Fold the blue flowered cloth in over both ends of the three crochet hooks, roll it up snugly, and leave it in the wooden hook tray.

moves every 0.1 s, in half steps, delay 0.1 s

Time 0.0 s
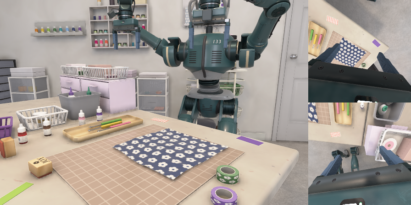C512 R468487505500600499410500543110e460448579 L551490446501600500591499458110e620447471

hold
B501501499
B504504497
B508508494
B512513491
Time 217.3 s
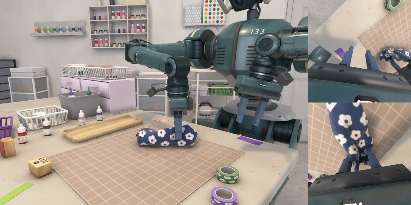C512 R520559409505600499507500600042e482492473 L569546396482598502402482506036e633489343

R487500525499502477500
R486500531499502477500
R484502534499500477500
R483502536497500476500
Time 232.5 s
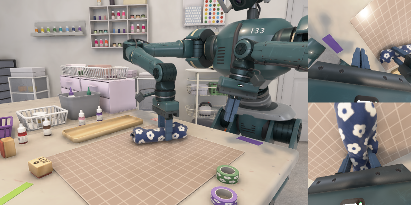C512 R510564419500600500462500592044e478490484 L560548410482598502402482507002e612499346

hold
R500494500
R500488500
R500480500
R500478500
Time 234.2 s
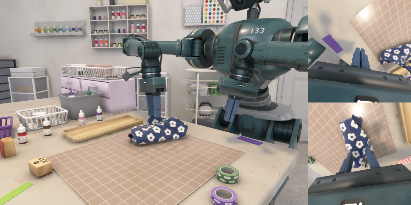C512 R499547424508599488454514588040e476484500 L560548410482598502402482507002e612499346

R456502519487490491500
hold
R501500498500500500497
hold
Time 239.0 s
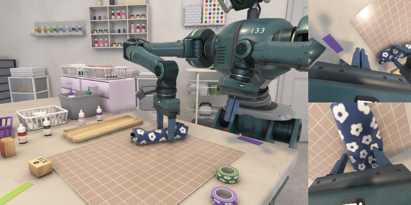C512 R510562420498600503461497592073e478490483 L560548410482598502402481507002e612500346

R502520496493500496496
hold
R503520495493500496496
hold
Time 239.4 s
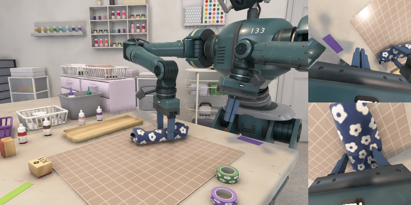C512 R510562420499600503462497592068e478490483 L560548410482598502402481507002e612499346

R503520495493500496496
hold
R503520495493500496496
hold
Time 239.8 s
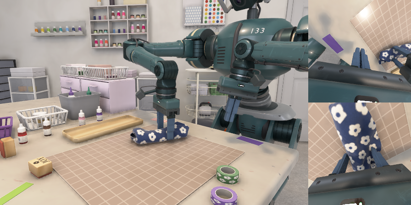C512 R510562420499600503462497592064e478490483 L560548410482598502402481507002e612499346

R503520495493500496496
hold
R503520495493500496496
hold
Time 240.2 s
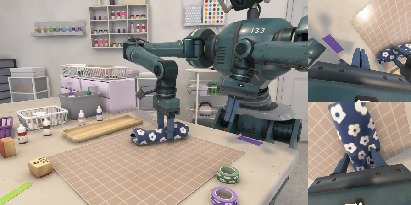C512 R510562420499600503462497592059e478490483 L560548410482598502402481507002e612499346

R503522495495500497496
hold
R502522496493500496497
hold
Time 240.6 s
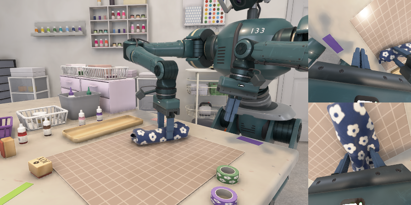C512 R510562420499600503462497592056e478490483 L560548410482598502402481507002e612499346

hold
R503502495
R502482496495500497514
R501464498
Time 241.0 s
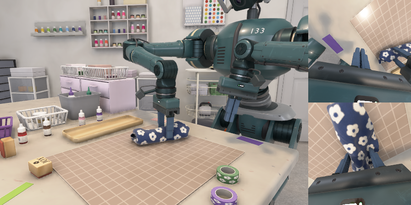C512 R510562419500600502462498592054e478490484 L560548410482598502402482507002e612500346

R501454503496500500528
R497460505
R496470507500500500524
R498482508
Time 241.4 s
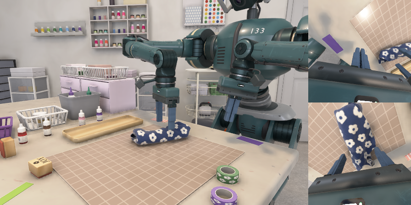C512 R510553420500600500462500592088e477486486 L560548410482598502402482507002e612499346

R497492505
hold
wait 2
R500500500500500500460
R500500500500500500460
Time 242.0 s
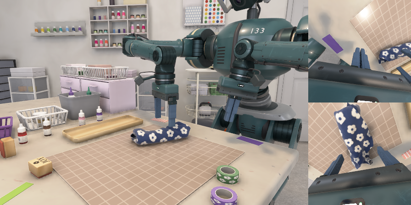C512 R509551421500600500462500592098e477485488 L560548410482598502402482507002e612499346

R500500500500500500460
R500502500500500500460
R500502500500500500460
R500502500500500500462
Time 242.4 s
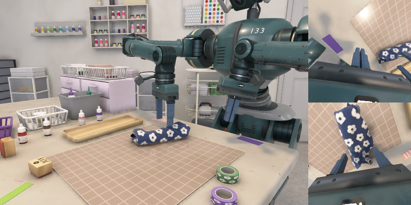C512 R509551421500600500462500592070e477485488 L560548410482598502402482507002e612499346

R500500500
hold
hold
hold
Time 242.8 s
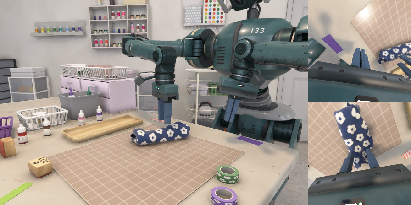C512 R509551421500600500462500592034e477485488 L560548410482598502402482507002e612499346

R491500509500500496500
R476498523503500490500
R472508530505500491500
R480528525504500493500
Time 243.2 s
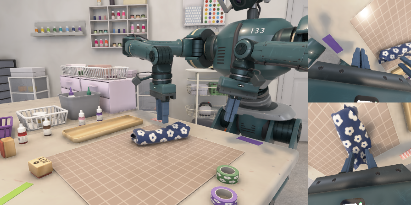C512 R507551424503600501462500592032e476485492 L560548410482598502402482507002e612499346

R488540518 L498502504499500502500
R491540518 L493504512500500504500
R491534520 L489504521501500507500
R490528522 L487504525501500510500
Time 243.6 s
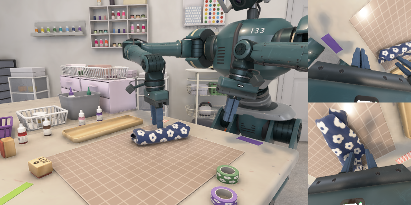C512 R503558428507600503462500592032e476489496 L560548411480598502402480507002e611500347

R492524519 L485506528501500510500
R497524510e500502504 L482508533501500512500
R499520502500500500492 L481508535501500514500
R501508494 L479508534501500514500
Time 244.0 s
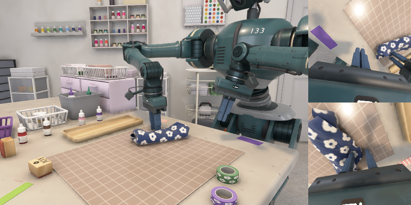C512 R502564432507600503462500592032e476491500 L556549417473596503404472507002e605503349

R504502493500500500487 L480508532502500513500
R504502493 L483506532501500512500
R504502493500500500493 L485504528501500512500
R505502491 L488504523501500510500
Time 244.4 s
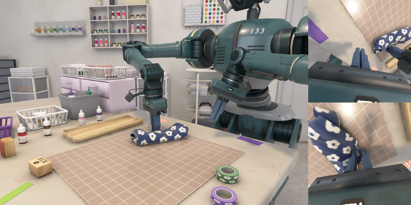C512 R502565431506600502462500592016e476491498 L552551425463593504407463506002e599507353

R505502491500500500495 L491504518501500507500
R503502490 L491504516500500504500e485502508
R501502494 L494504511501500503500
hold
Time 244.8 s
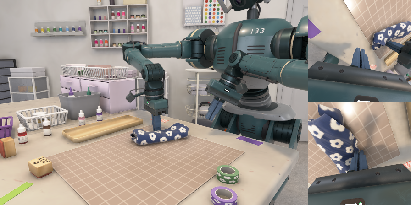C512 R503565429506600502462500592003e476491496 L550552429458590504410457506002e595509355

hold
hold
R499482502506500489500
R499460502510500481500 L494500499499500502500
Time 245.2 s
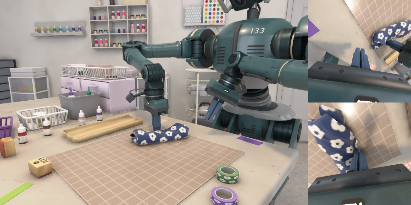C512 R503565429507600503462500592003e476491496 L549552430457590504410457506002e595509356

R497448501511500476500 L468500505499500506500
R498448499510500473500 L440502511501500512500
R500452496511500472500 L421506512501500514500
R501456494512500473500 L419508511502500517500e477506517
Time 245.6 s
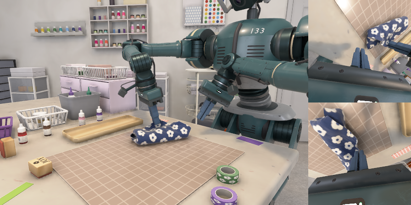C512 R503554429526596510462500592003e476489496 L540552431452588504413452506002e592510357

R502460492512500474500 L432512504503500520500
R500464491510500478500 L447518497501500523500
R500480496505500487500 L458522489500500521500
L464520487501500514500
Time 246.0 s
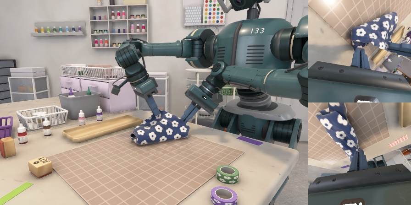C512 R503545427543589518462500592003e476489492 L526556432439579505421439506002e590513360

L466514486502500508500
R499502502 L470510484
R497512514492500498500 L475506484e498494499
R495524527485500494500 L479504489e494488499
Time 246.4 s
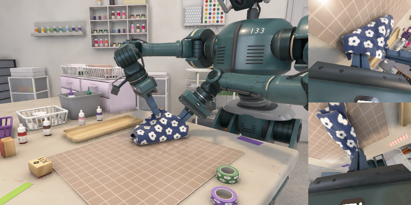C512 R503545428544588517462501592003e476489492 L519559428435576506424435505002e592516360

R496532529482500495500 L488502493e495492502
R499536527482500499500 L495500497
R500536521484502505500
R500536516487502507500
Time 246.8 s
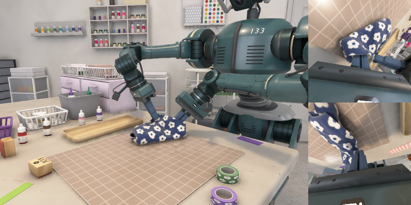C512 R502553434545589505462514591003e476492504 L516559427435576506424435505002e592514360

R499534511489502508500
R498532508491502509500 L504498500
R499530506491502509500 L523488499
R500526504491502509500 L545476497499500497500
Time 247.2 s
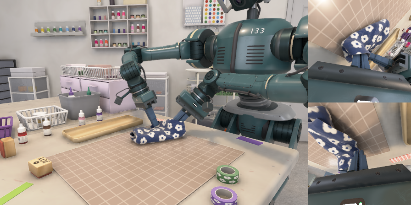C512 R502560436540592497462519591003e476495511 L517559427435576506424435505002e592514360

R498514504494502506500 L560468503498500487500
L566466508498500478500
L561470510498500478500e489466494
L548478508499500481500
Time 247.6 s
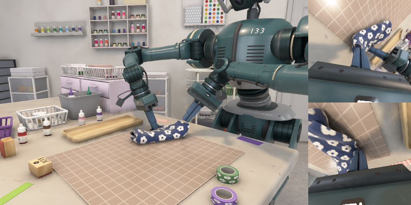C512 R502563437536593493463521590003e476496513 L530552428443582505418443506002e594511357

L528486504499500488500
hold
hold
hold
hold
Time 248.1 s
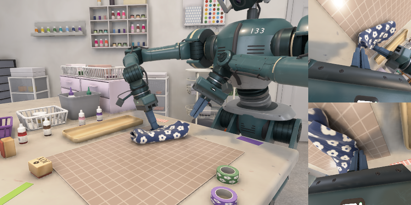C512 R502563437536593494463521590003e476496513 L535549428449586505414449506002e592507356

R504486497 L498510474501500507500
R507472495 L498520449501500514500
R510468494e498484495 L494526449501500519500
R510472499e498480499 L487526466502500522500
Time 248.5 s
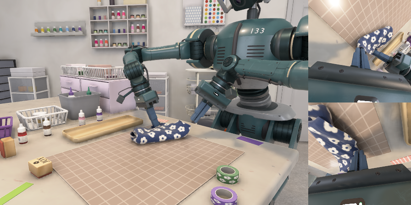C512 R503559436536593493463521590003e476495513 L535552421443582505418443505002e600508353

R512486502e499488502 L481522492500500521500
R515498506e501502503 L478516515500500516500
R510510507e501504503 L477512526
R502518508e502508505 L480508528
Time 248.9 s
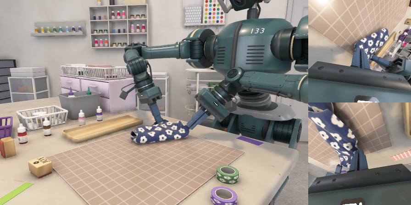C512 R506556436536593494463521590003e476493513 L531556421433574506426433505002e606514352

R499522506e502512505 L482506525
R495522504e501508503 L484506521
R494522503 L484506517
R494520506 L485504515
